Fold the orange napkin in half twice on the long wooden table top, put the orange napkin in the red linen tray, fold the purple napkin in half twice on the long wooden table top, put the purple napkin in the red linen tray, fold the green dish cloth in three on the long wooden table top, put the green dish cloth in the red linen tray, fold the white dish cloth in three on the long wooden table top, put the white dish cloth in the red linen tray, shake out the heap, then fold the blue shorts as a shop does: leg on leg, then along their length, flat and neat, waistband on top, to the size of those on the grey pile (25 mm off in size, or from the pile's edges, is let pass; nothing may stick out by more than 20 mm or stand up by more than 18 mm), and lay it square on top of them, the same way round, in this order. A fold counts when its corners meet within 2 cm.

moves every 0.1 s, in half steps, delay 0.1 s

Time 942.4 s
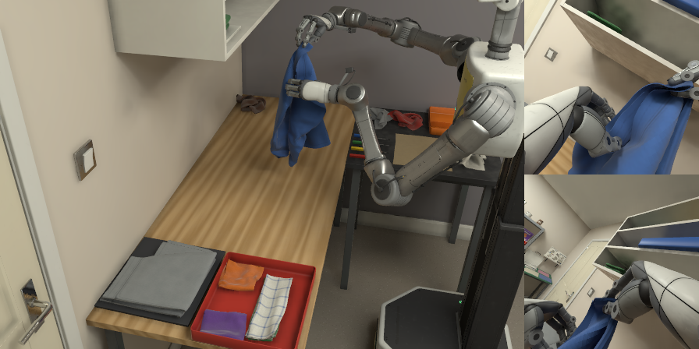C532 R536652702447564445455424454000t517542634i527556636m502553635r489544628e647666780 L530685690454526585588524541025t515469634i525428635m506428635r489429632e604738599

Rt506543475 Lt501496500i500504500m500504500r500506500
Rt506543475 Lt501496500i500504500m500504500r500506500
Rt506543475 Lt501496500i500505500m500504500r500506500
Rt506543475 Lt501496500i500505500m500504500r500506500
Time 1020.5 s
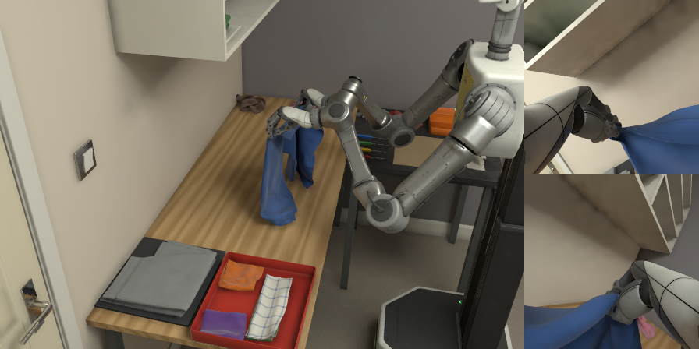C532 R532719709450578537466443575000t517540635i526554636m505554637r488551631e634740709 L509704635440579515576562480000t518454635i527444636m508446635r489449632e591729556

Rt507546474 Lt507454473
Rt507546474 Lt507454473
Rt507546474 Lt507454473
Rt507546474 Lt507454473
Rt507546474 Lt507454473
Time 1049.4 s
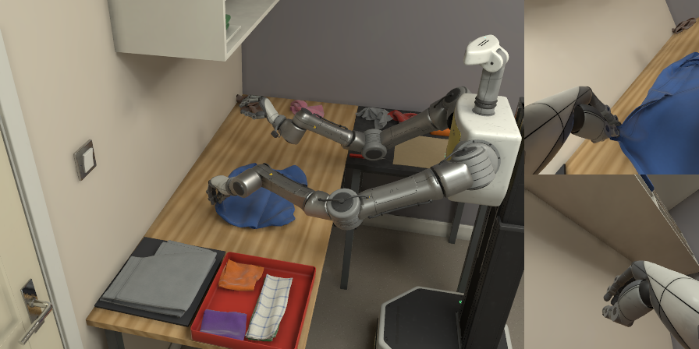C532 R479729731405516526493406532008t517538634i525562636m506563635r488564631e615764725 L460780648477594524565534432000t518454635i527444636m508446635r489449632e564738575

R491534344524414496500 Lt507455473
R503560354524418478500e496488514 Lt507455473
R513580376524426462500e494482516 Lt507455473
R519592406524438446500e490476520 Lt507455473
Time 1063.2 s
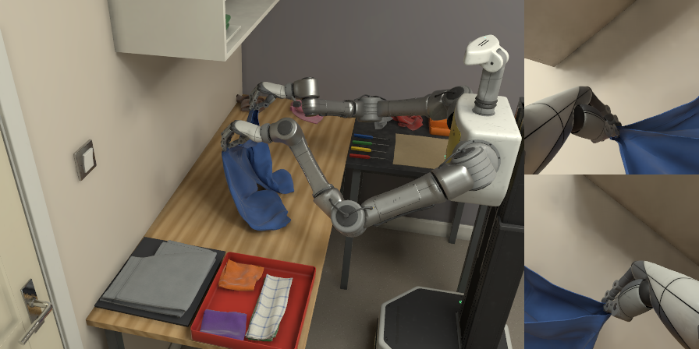C532 R491717721437576513425435515000t518545634i526553635m504550633r489549630e612734749 L471717643438577516574564480000t518454635i527444636m508446635r489449632e567744573

R514422494502502508500t506541475 L512424496504496508500t507454473
R512424498502502508500t506541475e488466502 L512424496502498508500t507454473
R512422498502502508500t506541475e488462502 L512422496502500508500t507454473
R512424498502502508500t506541475e488464500 L512422496502500508500t507454473
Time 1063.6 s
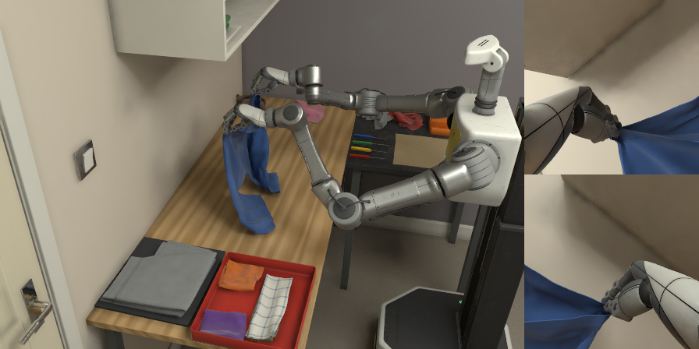C532 R493701721433572515429431515000t518545634i526553635m504549633r489549630e610727750 L473701643434573517571569482000t518454635i527444636m508446635r489449632e564738574

R512422496502502508500t506541475 L512422494502500508500t507454473
R512424496502502508500t506541475 L510424494502500508500t507454473
R510424496502502508500t506541475 L510424496502500508500t507454473
R510424498502502508500t506541475 L510424496502500508500t507454473
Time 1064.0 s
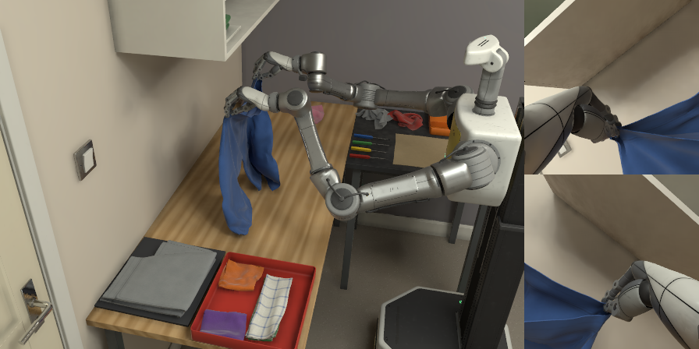C532 R494685720429568517433427515000t518545634i526553635m504549633r489549630e607720749 L474685642430569518567573483000t518454635i527444636m508446635r489449632e561730576

R510428498502502508500t506541475 L508430496502500508500t507454473
R510436498502502508500t506541475e490464496 L508436496502500508500t507454473
R508450496t506541475e492470496 L506450498502500506500t507454473
R506464498500500504500t506541475 L506464498t507454473
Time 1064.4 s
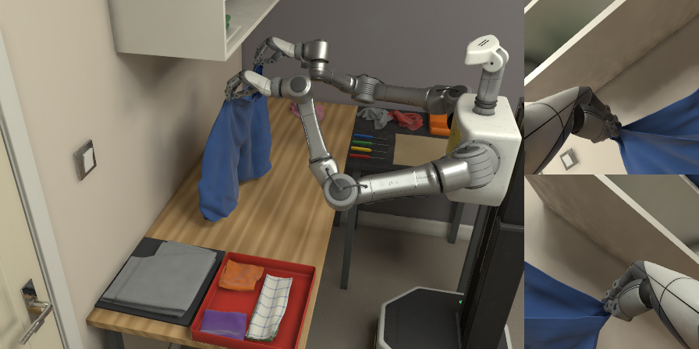C532 R496672720426565519437424515000t518545634i526553635m504549633r489549630e605713749 L475672642427565519563576484000t518454635i527444636m508446635r489449632e559723577

R504480498t506541475 L504480498t507454473
Rt506541475 L504490498500498502500t507454473
Rt506541475 Lt507454473
Rt506541475 Lt507454473
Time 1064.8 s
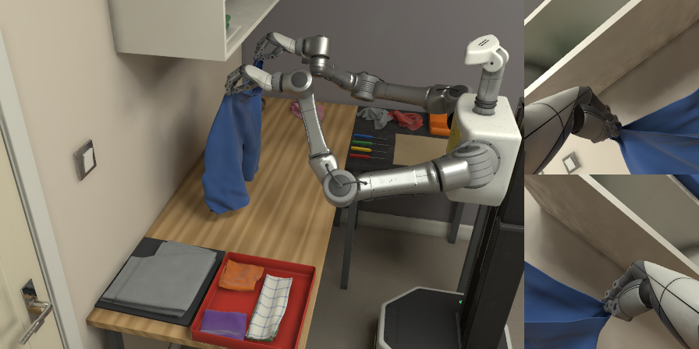C532 R496670720426564518438423515000t518545634i526553635m504549633r489549630e605712748 L475670642426565518563576484000t518454635i527444636m508446635r489449632e559721578

Rt506541475 Lt507454473
Rt506541475 Lt507454473
Rt506541475 Lt507454473
R504496498t506541475 L504498498t507454473
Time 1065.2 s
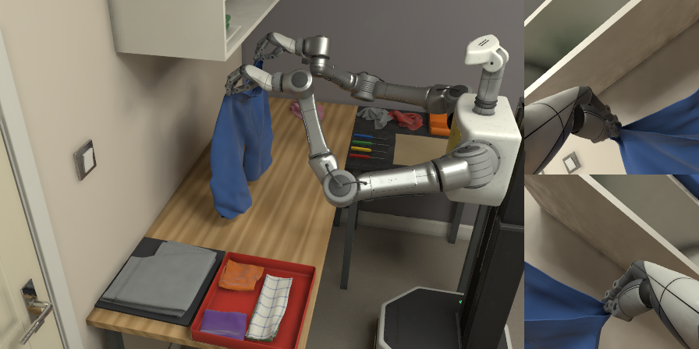C532 R496670720426564518438423515000t518545634i526553635m504549633r489549630e605712748 L475670642426565518563576484000t518454635i527444636m508446635r489449632e559722578

Rt506541475 Lt507454473
Rt506541475 Lt507454473
Rt506541475 Lt507454473
Rt506541475 Lt507454473
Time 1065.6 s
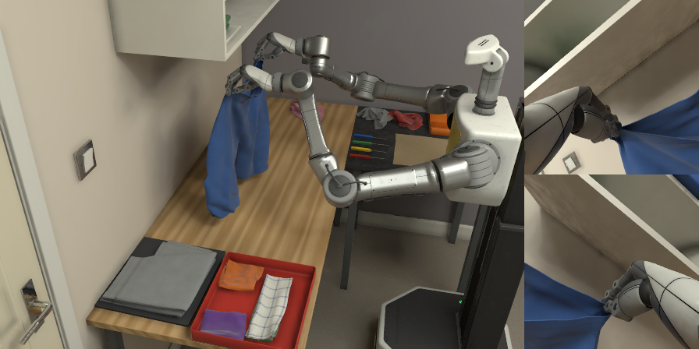C532 R496670720426564518438423515000t518545634i526553635m504549633r489549630e605712748 L475670642426565518563576484000t518454635i527444636m508446635r489449632e559722578

Rt506541475 Lt507454473
Rt506541475 Lt507454473
Rt506541475 Lt507454473
Rt506541475 Lt507454473
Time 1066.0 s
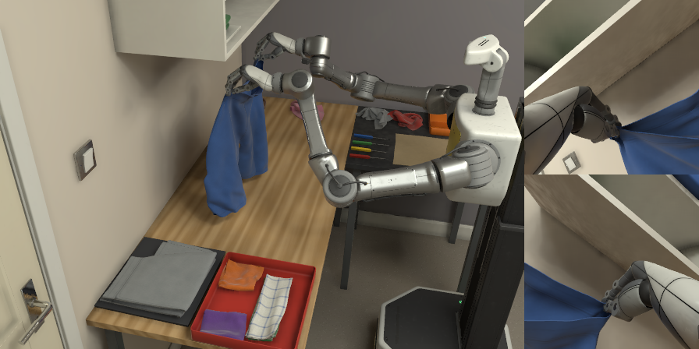C532 R496670720426564518438423515000t518545634i526553635m504549633r489549630e605712748 L475670642426565518563576484000t518454635i527444636m508446635r489449632e559722578

Rt506541475 Lt507454473
Rt506541475 Lt507454473
Rt506541475 Lt507454473
Rt506541475 Lt507454473
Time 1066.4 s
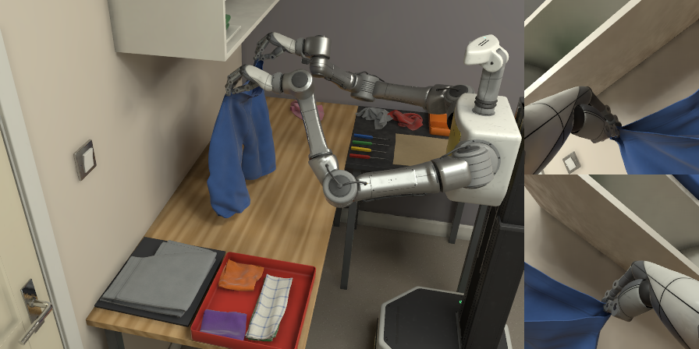C532 R496670720426564518438423515000t518545634i526553635m504549633r489549630e605712748 L475670642426565518563576484000t518454635i527444636m508446635r489449632e559722578

Rt506541475 Lt507454473
Rt506541475 Lt507454473
Rt506541475 Lt507454473
Rt506541475 Lt507454473
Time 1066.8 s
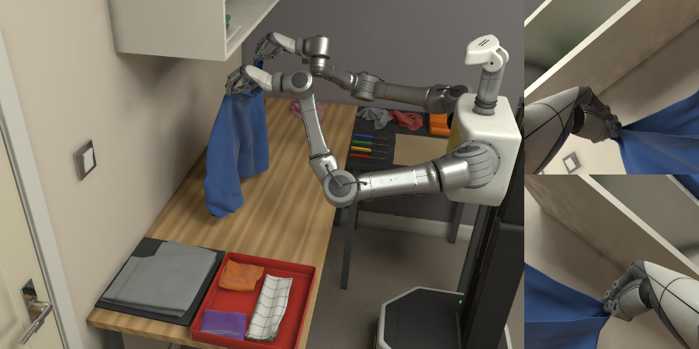C532 R496670720426564518438423515000t518545634i526553635m504549633r489549630e605712748 L475670642426565518563576484000t518454635i527444636m508446635r489449632e559722578

Rt506541475 Lt507454473
Rt506541475 Lt507454473
Rt506541475 Lt507454473
Rt506541475 Lt507454473
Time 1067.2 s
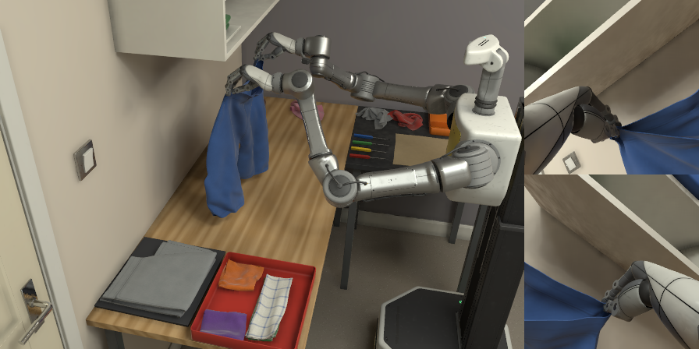C532 R496670720426564518438423515000t518545634i526553635m504549633r489549630e605712748 L475670642426565518563576484000t518454635i527444636m508446635r489449632e559722578

Rt506541475 Lt507454473
Rt506541475 Lt507454473
Rt506541475 Lt507454473
Rt506541475 Lt507454473
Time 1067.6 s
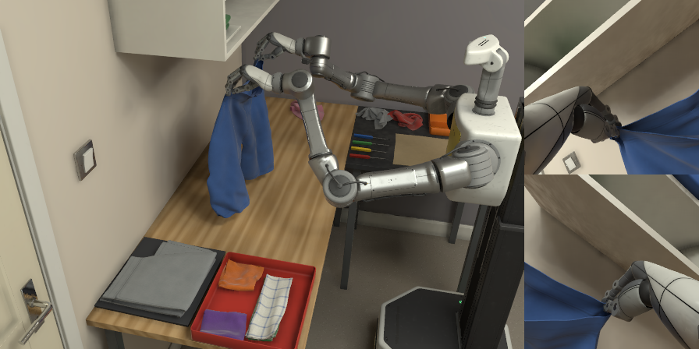C532 R496670720426564518438423515000t518545634i526553635m504549633r489549630e605712748 L475670642426565518563576484000t518454635i527444636m508446635r489449632e559722578

Rt506541475 Lt507454473
Rt506541475 Lt507454473
Rt506541475 Lt507454473
Rt506541475 Lt507454473
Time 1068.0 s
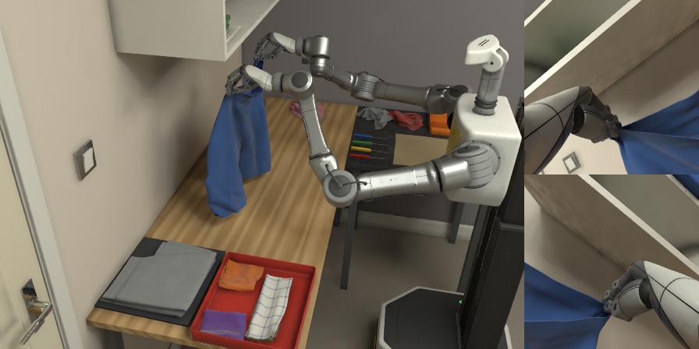C532 R496670720426564518438423515000t518545634i526553635m504549633r489549630e605712748 L475670642426565518563576484000t518454635i527444636m508446635r489449632e559722578

Rt506541475 Lt507454473
Rt506541475 Lt507454473
Rt506541475 Lt507454473
Rt506541475 Lt507454473
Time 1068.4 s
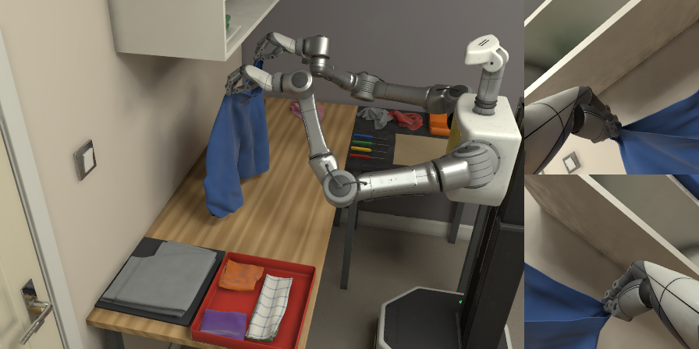C532 R496670720426564518438423515000t518545634i526553635m504549633r489549630e605712748 L475670642426565518563576484000t518454635i527444636m508446635r489449632e559722578

Rt506541475 Lt507454473
Rt506541475 Lt507454473
Rt506541475 Lt507454473
Rt506541475 Lt507454473
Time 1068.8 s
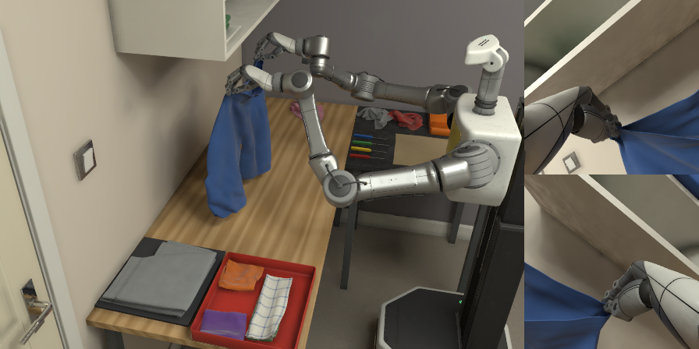C532 R496670720426564518438423515000t518545634i526553635m504549633r489549630e605712748 L475670642426565518563576484000t518454635i527444636m508446635r489449632e559722578

Rt506541475 Lt507454473
Rt506541475 Lt507454473
Rt506541475 Lt507454473
Rt506541475 Lt507454473
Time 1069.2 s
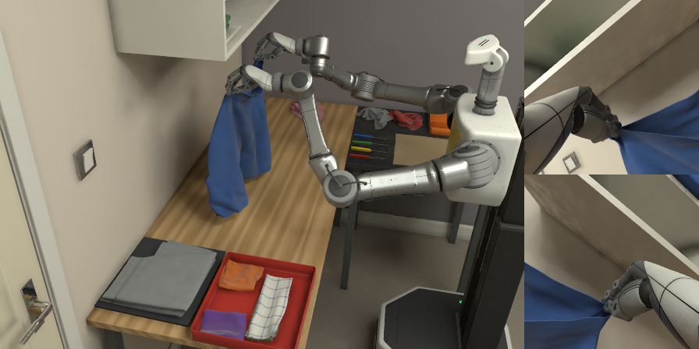C532 R496670720426564518438423515000t518545634i526553635m504549633r489549630e605712748 L475670642426565518563576484000t518454635i527444636m508446635r489449632e559722578

Rt506541475 Lt507454473
Rt506541475 Lt507454473
Rt506541475 Lt507454473
Rt506541475 Lt507454473
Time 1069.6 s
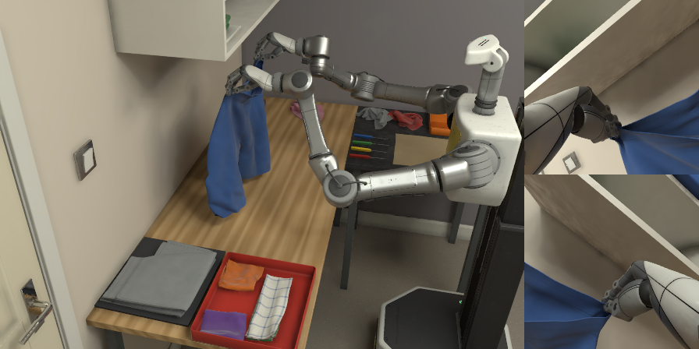C532 R496670720426564518438423515000t518545634i526553635m504549633r489549630e605712748 L475670642426565518563576484000t518454635i527444636m508446635r489449632e559722578

Rt506541475 Lt507454473
Rt506541475 Lt507454473
Rt506541475 Lt507454473
Rt506541475 Lt507454473
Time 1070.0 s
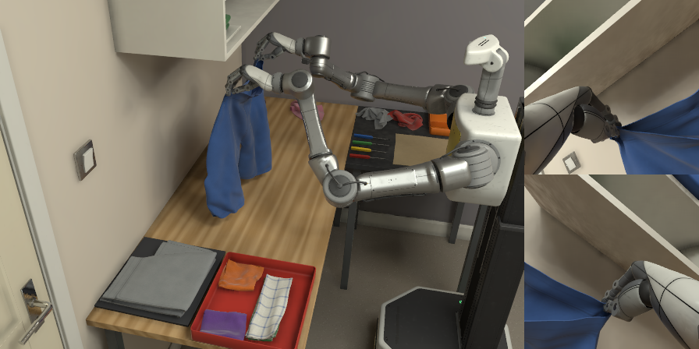C532 R496670720426564518438423515000t518545634i526553635m504549633r489549630e605712748 L475670642426565518563576484000t518454635i527444636m508446635r489449632e559722578

Rt506541475 Lt507454473
Rt506541475 Lt507454473
Rt506541475 Lt507454473
Rt506541475 Lt507454473
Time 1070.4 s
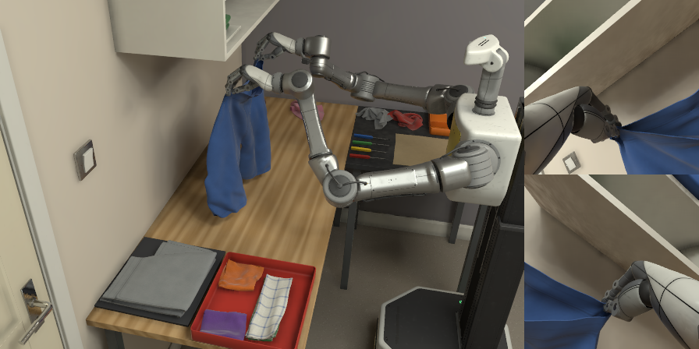C532 R496670720426564518438423515000t518545634i526553635m504549633r489549630e605712748 L475670642426565518563576484000t518454635i527444636m508446635r489449632e559722578

Rt506541475 Lt507454473
Rt506541475 Lt507454473
Rt506541475 Lt507454473
Rt506541475 Lt507454473
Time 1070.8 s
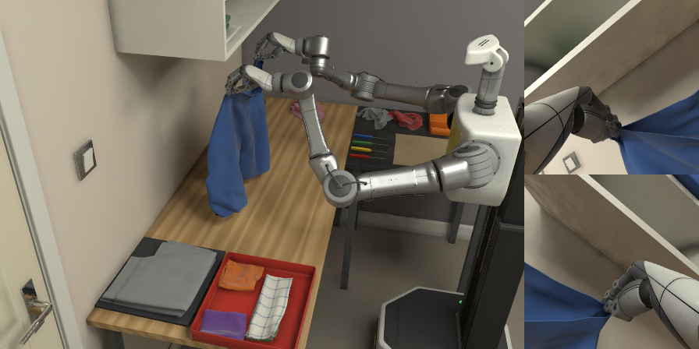C532 R496670720426564518438423515000t518545634i526553635m504549633r489549630e605712748 L475670642426565518563576484000t518454635i527444636m508446635r489449632e559722578

Rt506541475 Lt507454473
Rt506541475 Lt507454473
Rt506541475 Lt507454473
Rt506541475 Lt507454473
